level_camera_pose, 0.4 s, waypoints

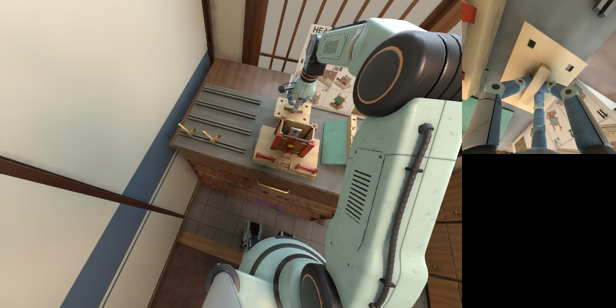R 271 568 489, 0 100 0, 28 -1 96, 11, tips 0 -23 146, 3 5 145, -9 6 143. Base. Camera 641, 0 91 42, 100 0 0
R568642372500600500528499596011t500500500i500500500m500500500 B500500500

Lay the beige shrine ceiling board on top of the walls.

R564613355500600499528501596000t500519491i494481491m503491496
